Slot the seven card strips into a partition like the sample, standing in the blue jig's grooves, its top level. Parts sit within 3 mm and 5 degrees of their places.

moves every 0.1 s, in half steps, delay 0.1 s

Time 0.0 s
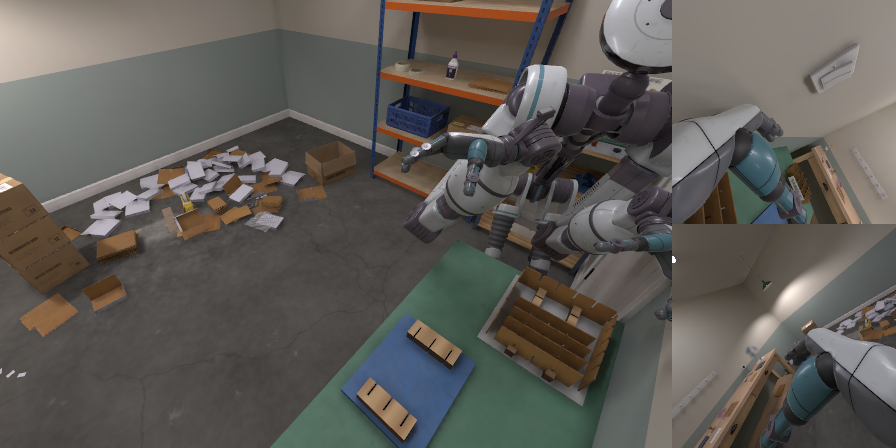C542 R553588384434522428425493566119t521486652i530630654m506630655e576680447 L643619340405508471470485594119t521513652i530370654m506370654e702706446

hold
B500499500
B499496500
B499492500
B498487500
B497483500
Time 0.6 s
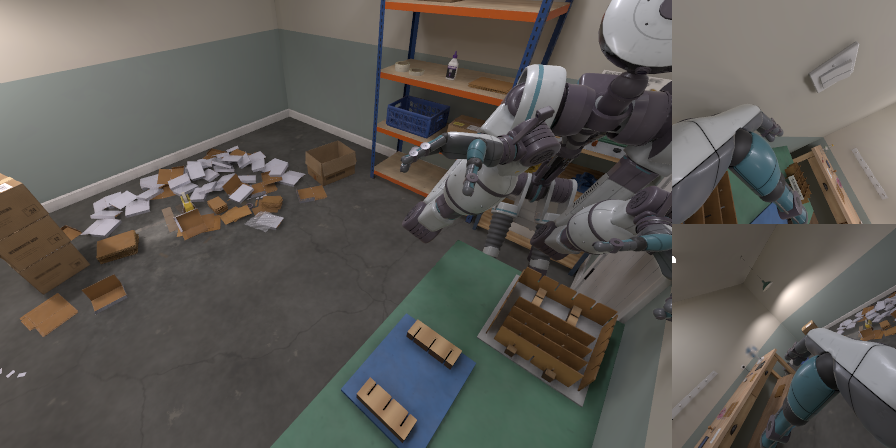C542 R551588385434522428425493566119t521486652i530630654m506630655e573680448 L641619341405508471470485594119t521513652i530370654m506370654e699706448

B497480500
B496477499
B496473499
B495470500
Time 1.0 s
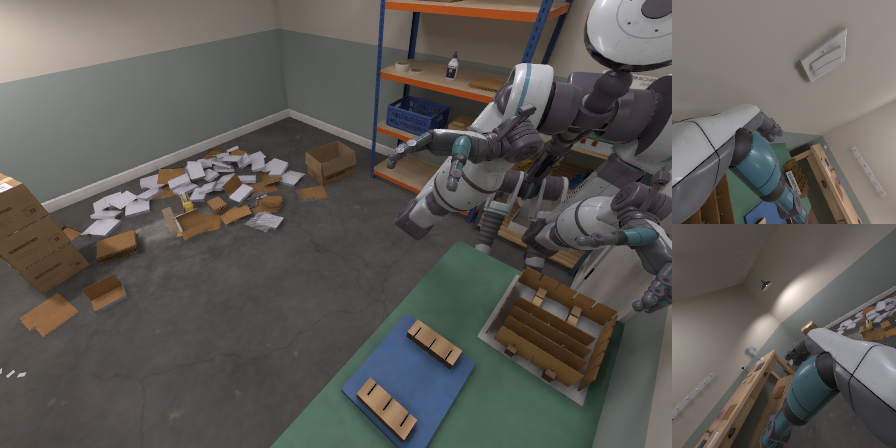C542 R543588390434522428426493566119t521486652i530630654m506630655e565680454 L633619345405508471470485594119t521513652i530370654m506370654e691706453

B495467500
B494465499
B494463499
B494462500
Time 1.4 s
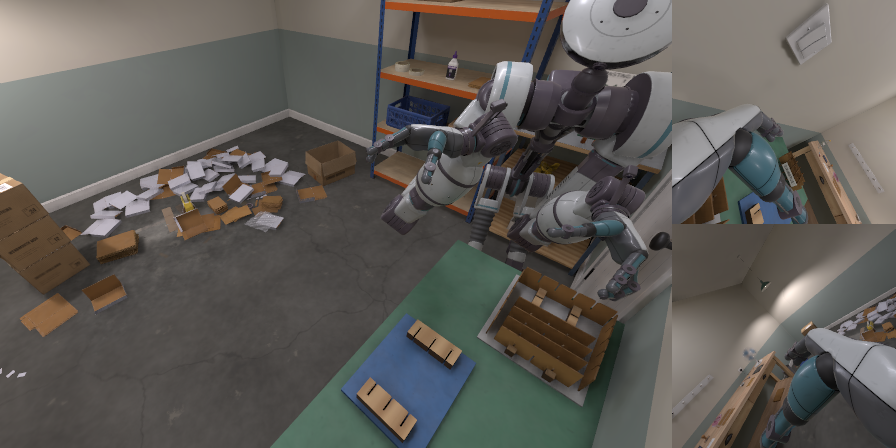C542 R531588398434522428426493566119t521486652i530630654m506630655e552680461 L621619353405508471470485594119t521513652i530370654m506370654e678706461

B494461500
B493461499
B493461499
B494461500
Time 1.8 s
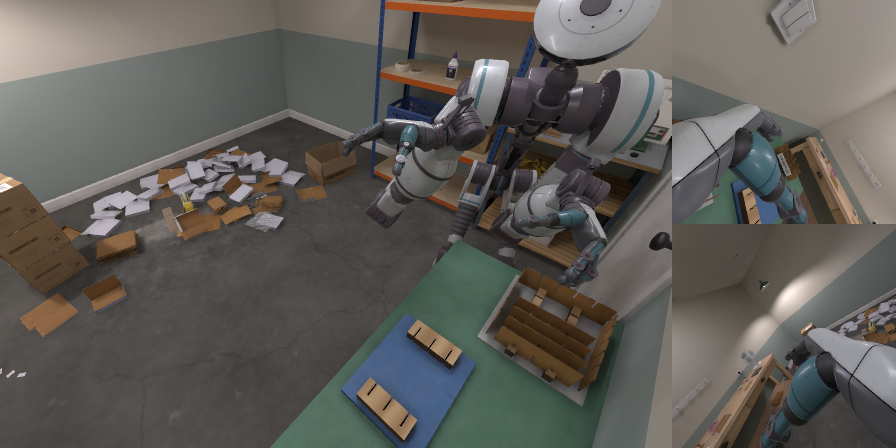C542 R516588407434522428426493567119t521486652i530630654m506630655e538680471 L606619362405508471470485594119t521513652i530370654m506370654e664706470

B494461500
B494462499
B494464499
B495467500
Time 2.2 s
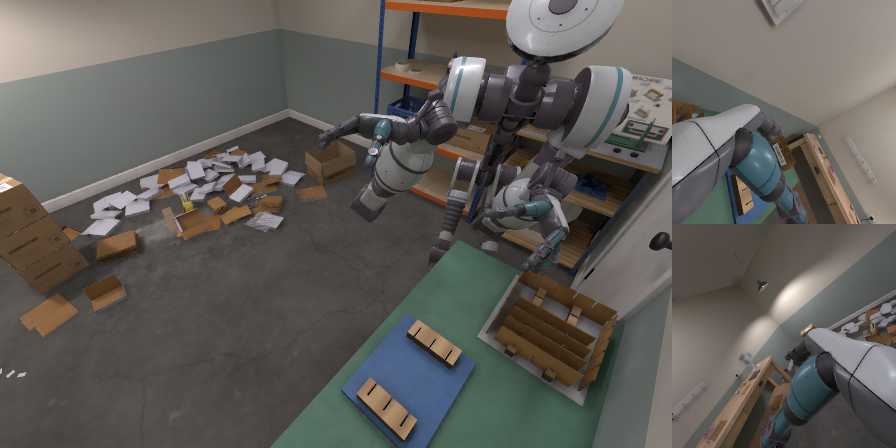C542 R502588416434522429426493567119t521486652i530630654m506630655e524680479 L592619371405508471470485594119t521513652i530370654m506370654e650706478

B495469500
B495472500
B496475500
B497479500
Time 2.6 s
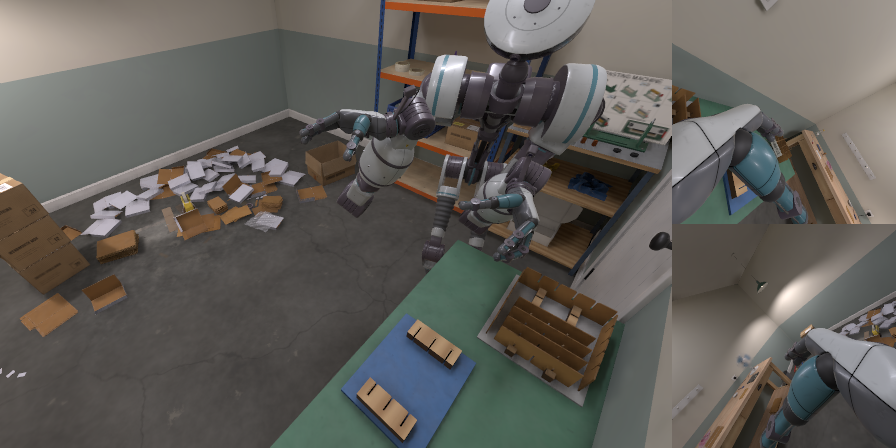C542 R491588423434522428426493567119t521486652i530630654m506630655e514680486 L581619378405508471470485594119t521513652i530370654m506370654e640706485

B497482499
B497486499
B498490500
B499495500
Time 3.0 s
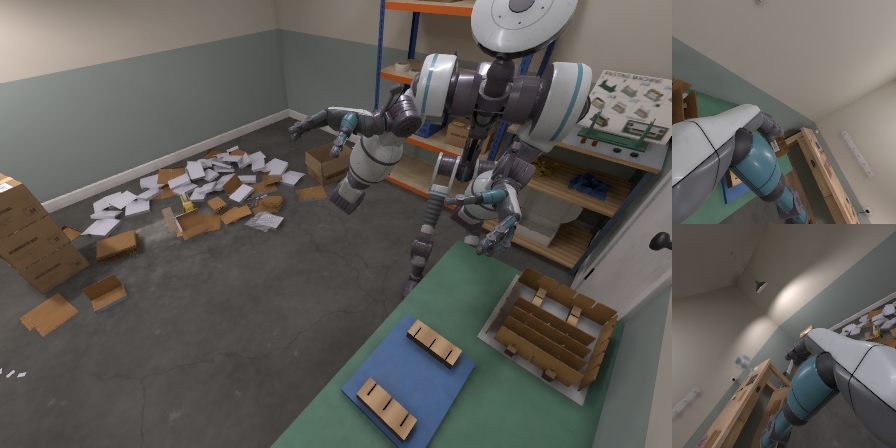C542 R485588427434522429426493567119t521486652i530630654m506630655e509680489 L575619382405508471470485594119t521513652i530370654m506370654e635706488

hold
B501498500
B501496500
B501494500
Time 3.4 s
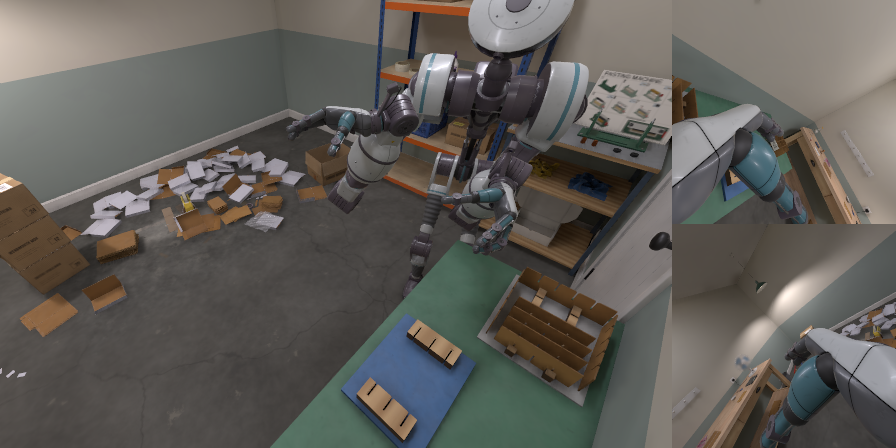C542 R485588427434522429426493567119t521486652i530630654m506630655e508680489 L575619382405508471470485594119t521513652i530370654m506370654e634706488

B501491500
B502489500
B502487500
B502485500
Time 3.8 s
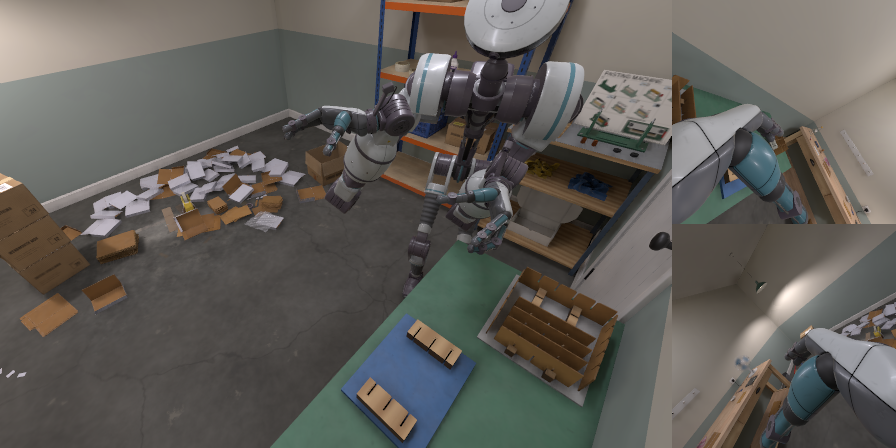C542 R481588428434522429426493567119t521486652i530630654m506630655e505680490 L571619383405508471470485594119t521513652i530370654m506370654e631706489

B502483501
B503481501
B503479500
B504477500
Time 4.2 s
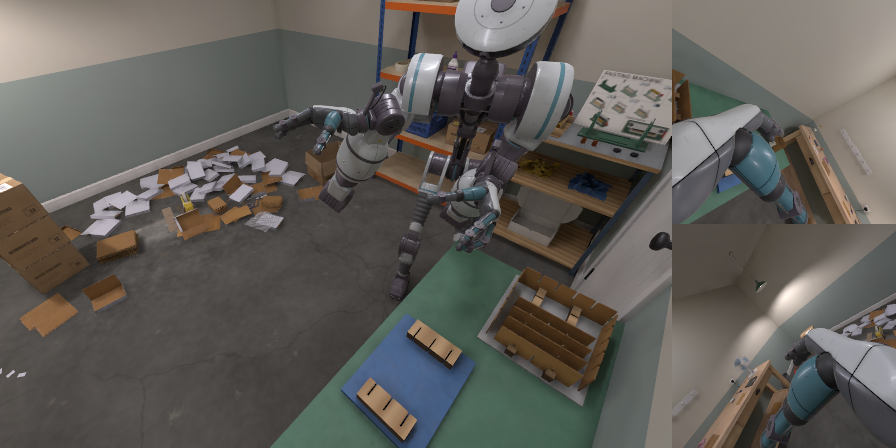C542 R474588430434522428426493567119t521486652i530630654m506630655e496680492 L563619385405508471470485594119t521513652i530370654m506370654e622706491

B504475500
B504473500
B504471500
B505470500
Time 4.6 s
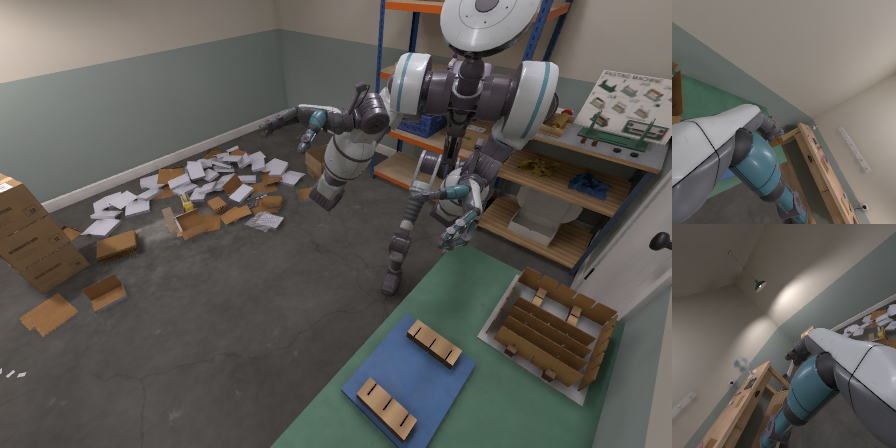C542 R464588432434522429426493567119t521486652i530630654m506630655e488680494 L554619387405508471470485594119t521513652i530370654m506370654e614706493

B505468501
B505467501
B505466501
B505464500
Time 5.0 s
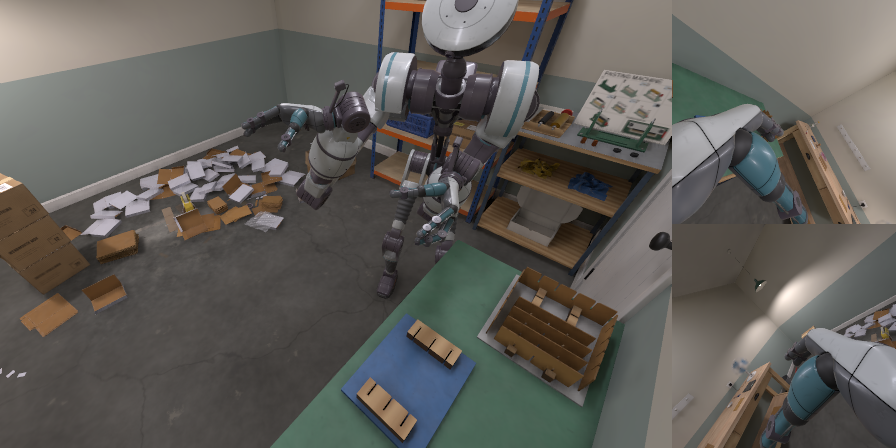C542 R450588435434522428426493567119t521486652i530630654m506630655e471680498 L540619390405508471470485594119t521513652i530370654m506370654e597706497

B506463500
B506462500
B506461500
B506460500
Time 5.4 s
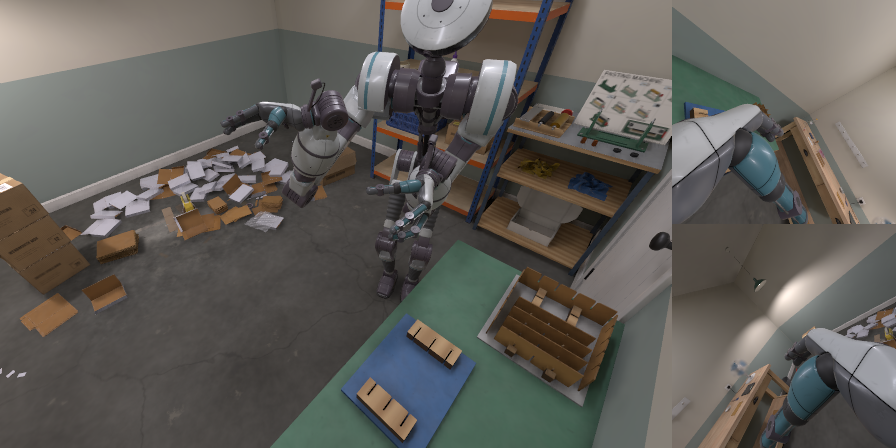C542 R434588439434522428426493567119t521486652i530630654m506630655e456680502 L524619394405508471470485594119t521513652i530370654m506370654e582706501

B506460501
B506459501
B506459500
B507458500
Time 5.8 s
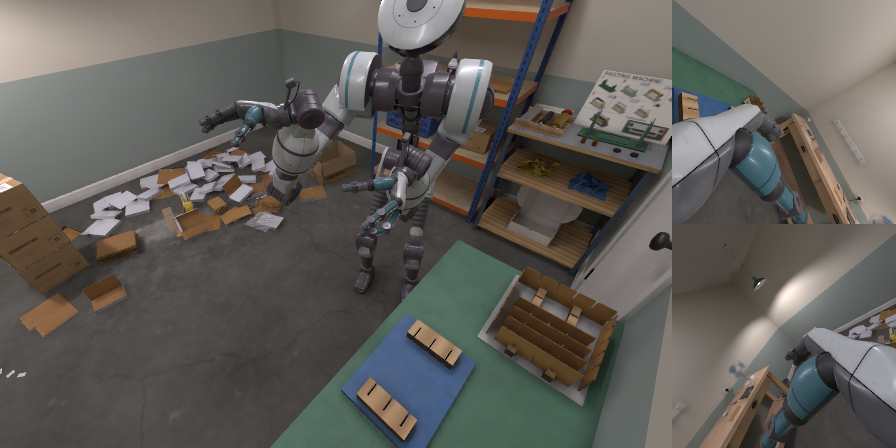C542 R418588443434522428426493566119t521486652i530630654m506630655e439680506 L508619398405508471470485594119t521513652i530370654m506370654e565706506

B507458500
B506458501
B506458501
B506458501
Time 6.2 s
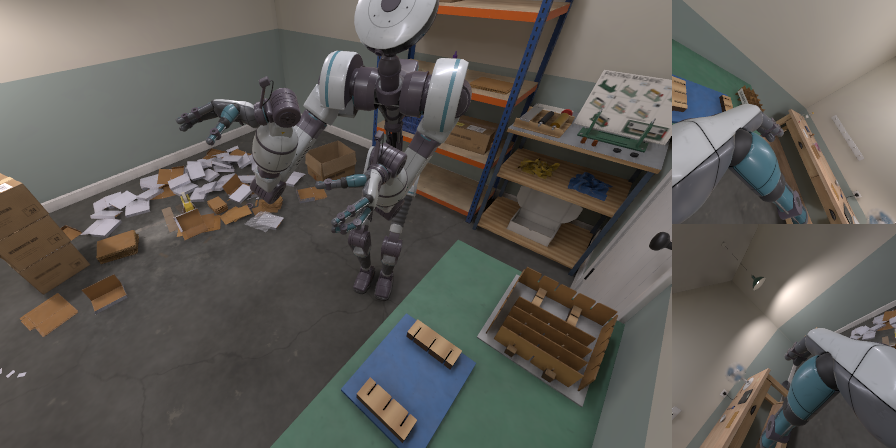C542 R400588447434522428425493566119t521486652i530630654m506630655e422680510 L490619403405508471470485594119t521513652i530370654m506370654e548706510

B507459500
B506459500
B506459500
B506460500
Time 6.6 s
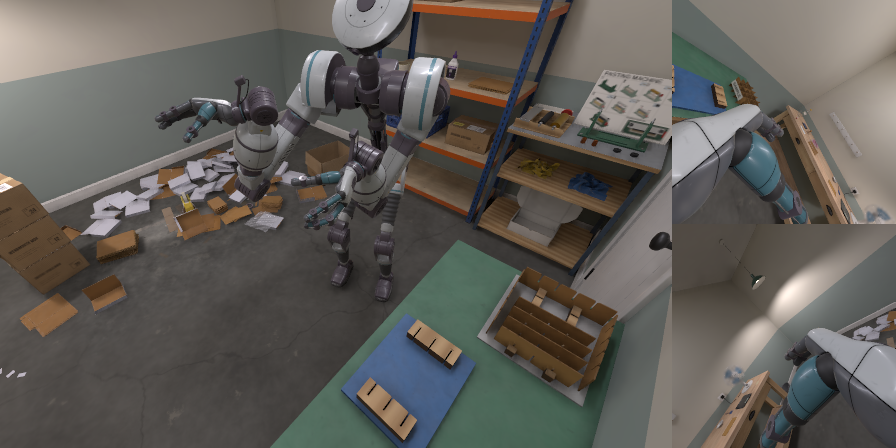C542 R383588451434522428425493566119t521486652i530630654m506630655e404680514 L474619407405508471470485594119t521513652i530370654m506370654e530706514

B506461500
B506462501
B506463501
B506464500
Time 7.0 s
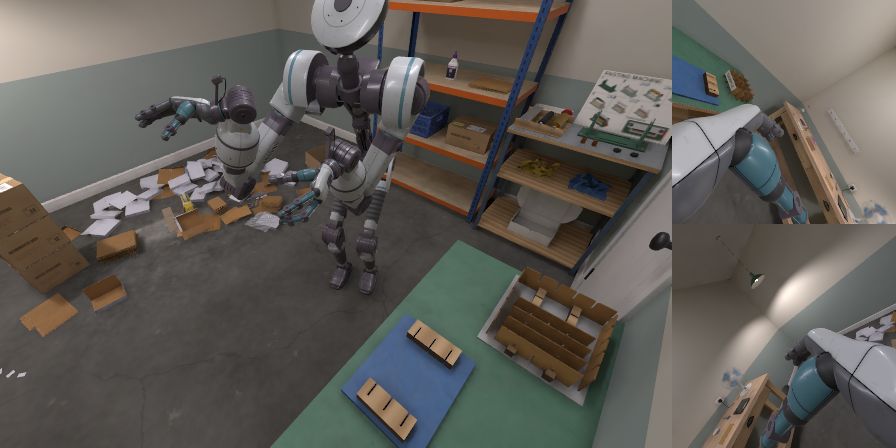C542 R367588455434522428425493566119t521486652i530630654m506630655e389680518 L458619411405508470469485594119t521513652i530370654m506370654e515706518

B505465500
B505467500
B505468501
B505470501
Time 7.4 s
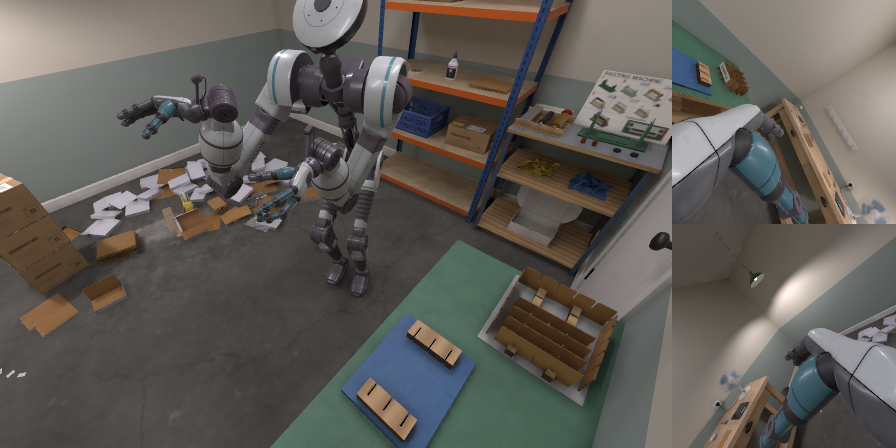C542 R353588459434522428425493566119t521486652i530630654m506630655e375680521 L443619414405508470469485594119t521513652i530370654m506370654e501706521

B504471500
B504473500
B504474500
B504476500
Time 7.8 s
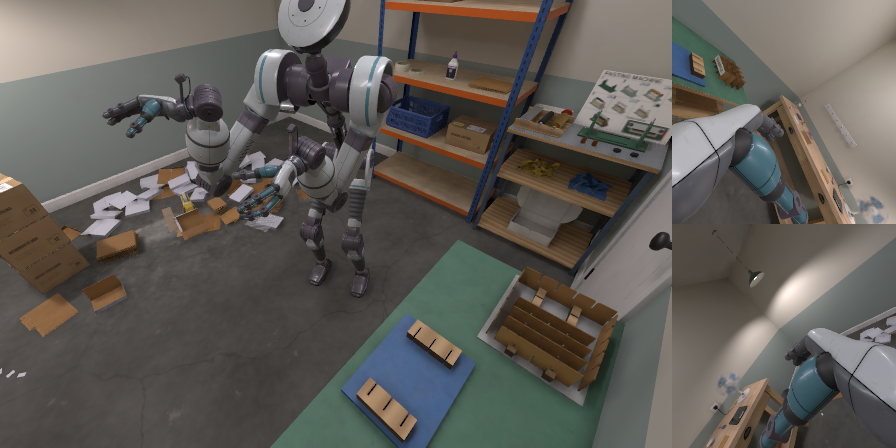C542 R343588461434522428425493566119t521486652i530630654m506630655e366680523 L433619416405508470469485594119t521513652i530370654m506370654e492706523

B503479500
B503481500
B503483500
B502484500
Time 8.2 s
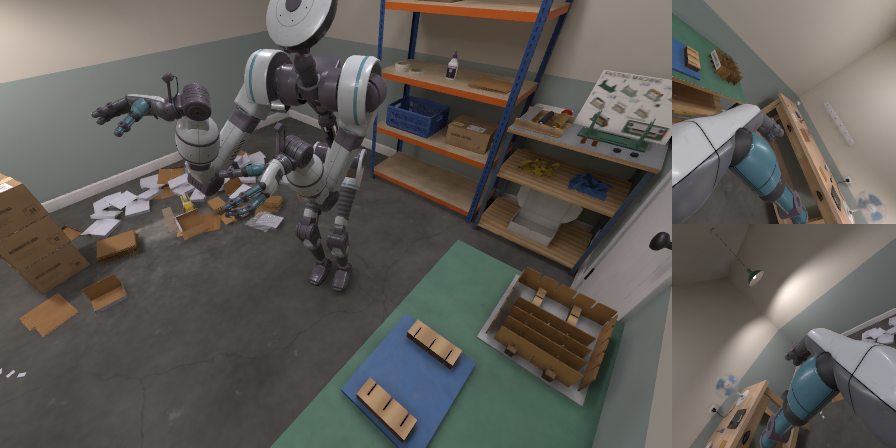C542 R333588463434522428425493566119t521486652i530630654m506630655e355680526 L423619419405508470469485594119t521513652i530370654m506370654e481706526

B502487501
B502489501
B501491500
B501493500
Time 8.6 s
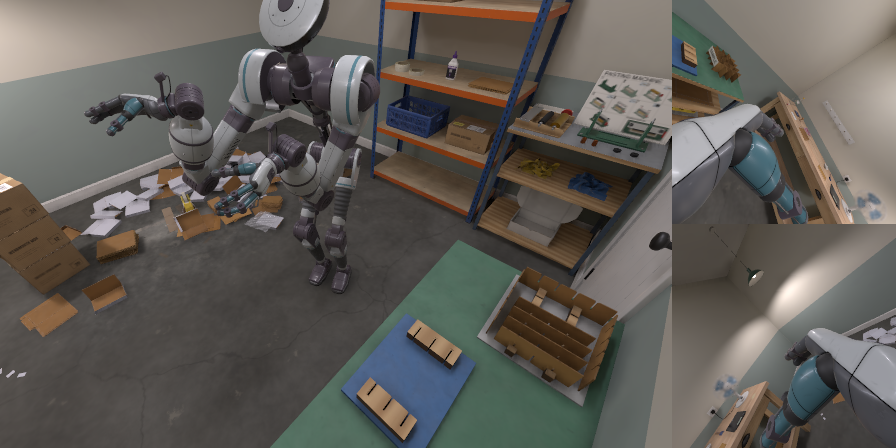C542 R328588464434522428425493566119t521486652i530630654m506630655e350680527 L418619420405508470469485594119t521513652i530370654m506370654e476706527

B501496500
hold
hold
hold
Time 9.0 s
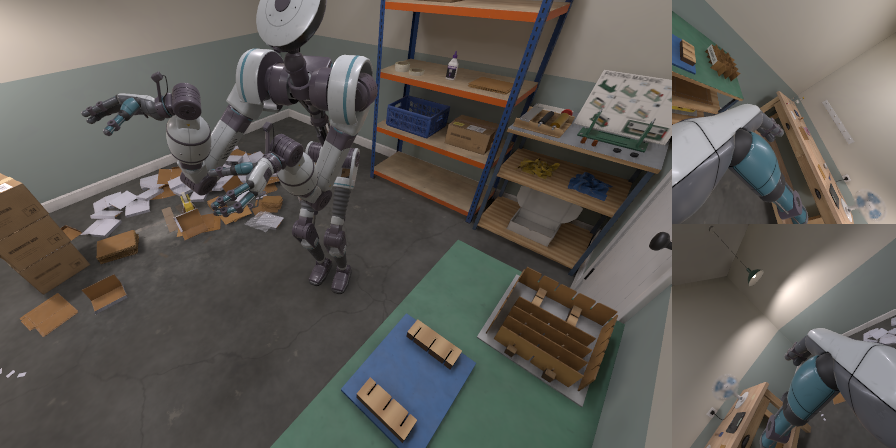C542 R326588464434522428425493566119t521486652i530630654m506630655e349680527 L417619420405508470469485594119t521513652i530370654m506370654e475706527

hold
hold
hold
hold
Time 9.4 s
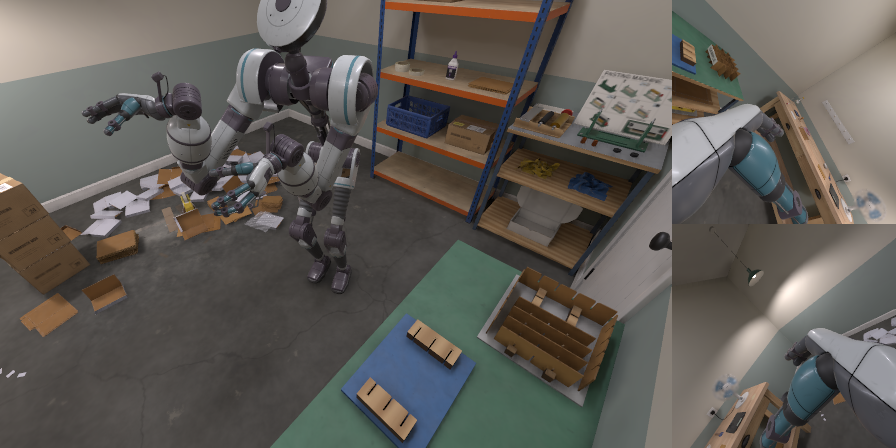C542 R326588464434522428425493566119t521486652i530630654m506630655e349680527 L417619420405508470469485594119t521513652i530370654m506370654e475706527

hold
L510500493t500498501i500502501m500503500e526508474
L523502484500498497500t500494501i500506501m500506500e557518442
L545504467501498494500t500491501i500509501m500509500e596524401
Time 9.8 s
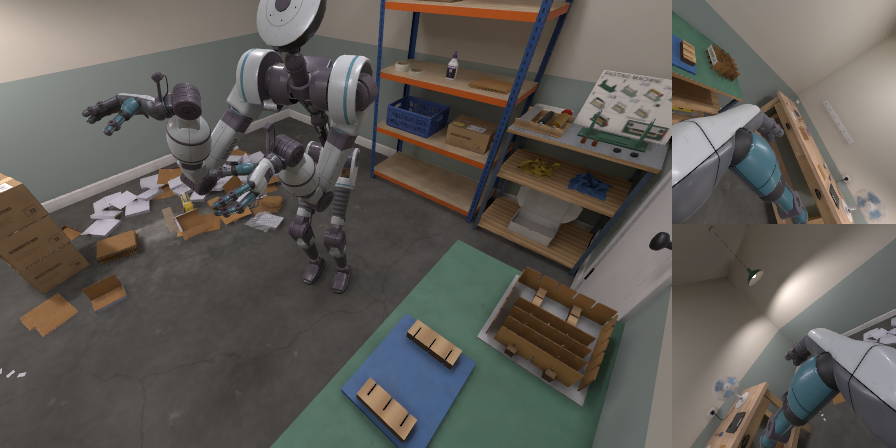C542 R326588465434522428425493566119t521486652i530630654m506630655e349680527 L419620419405509470468485594117t522511653i530373654m506373654e481708522

L565504453503496493500t500490501i500510500m500510500e629520372
L578502444504496492500t500490500i500510500m500511500e645506363
L583502440505496489500t500489500i500510500m500511500e621494390
L586504438506496488500t500489500i500510500m500511500e586488421
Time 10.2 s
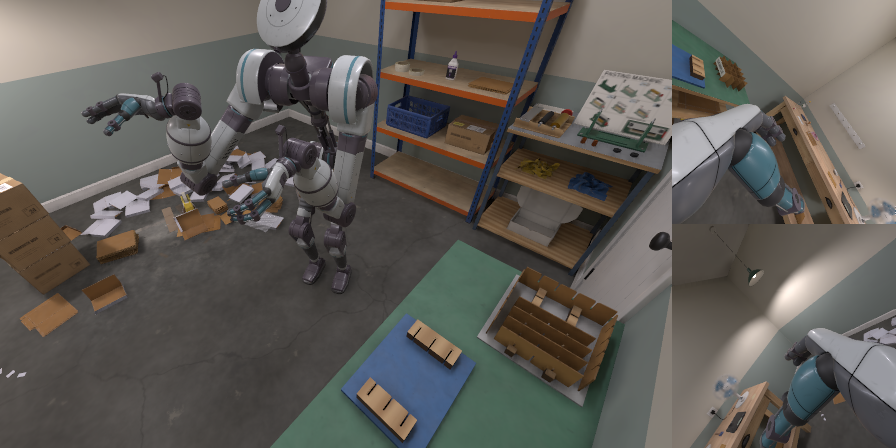C542 R327588464435522428425493566119t521486652i530630654m506630655e349680527 L434621408407515467465485592091t522498653i530387655m506386654e507710497

L589506435506494488500t500489500i500510500m500511500e567486439
L594504435505494486500t500489500i500511500m500511500e565484443
L596506435504492485500t500490500i500511500m500511500e566482447
L599508438505492484500t500491500i500511500m500511500e568482454
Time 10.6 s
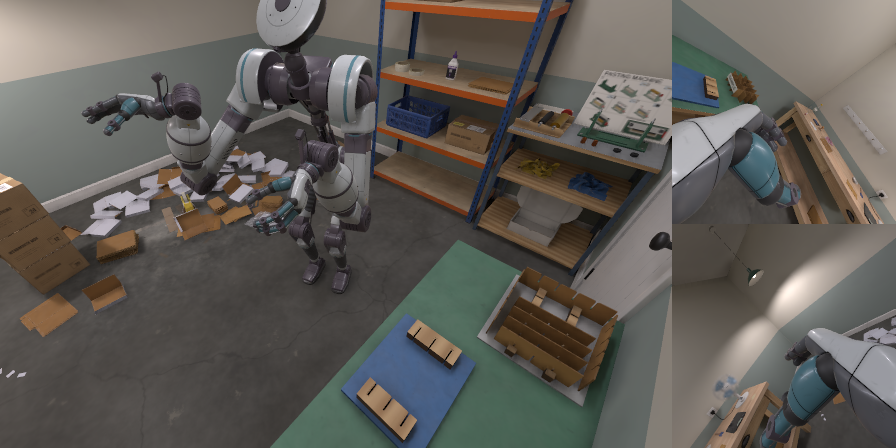C542 R326588464435522428425493566119t521486652i530630654m506630655e349680527 L454622394410525464460485590064t522485653i530400655m506400655e522707486

L599508443507492485500t500491500i500511500m500511500e569480460
L603508448507492485500t500491500i500511500m500511500e570478464
L604510452507492485500t500491500i500511500m500511500e572478470
L606508455505492484500t500490500i500511500m500511500
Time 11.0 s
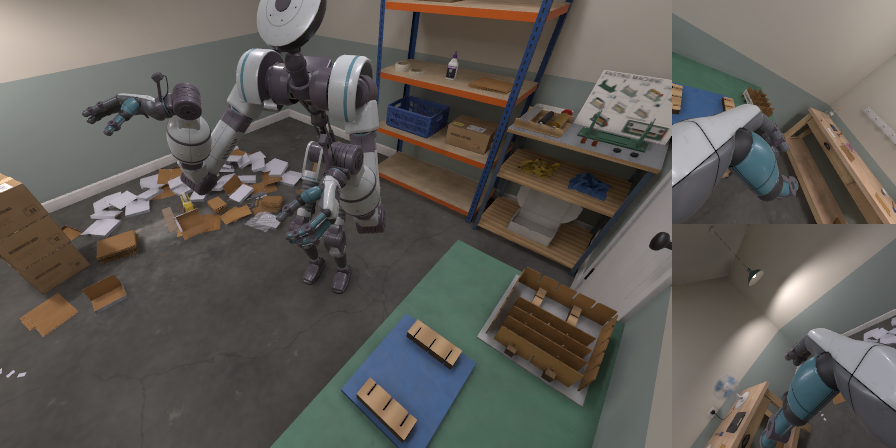C542 R326588464435522428425493566119t521486652i530630654m506630655e349680527 L476625383415536461454485587039t522474653i530414655m506414655e537702478

L607510457505490484500t500490500i500506500m500510500
L609510463505490484500t500489500i500506500m500505500
L608512469507492483500t500499499i500503499m500501499
L609512473507492483500t500492498i500509498m500504499
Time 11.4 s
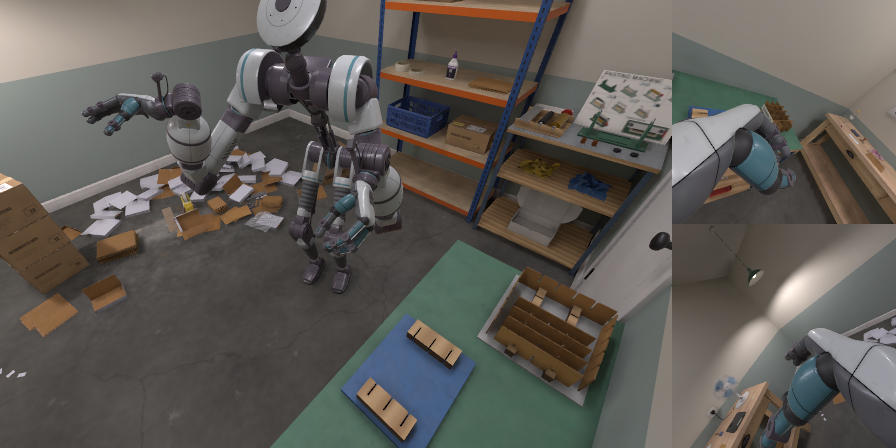C542 R326588464435522428425493566119t521486652i530630654m506630655e349680527 L499627375422547458447487584020t522463653i530423655m506423654e552698476

L611514476507490483500t500499500i500502500m500502500
L612514481507490483500t500497501
L613514485507492483500t500499500i500501500m500501500
L613516489505492484500t500499500i500498500m500499500
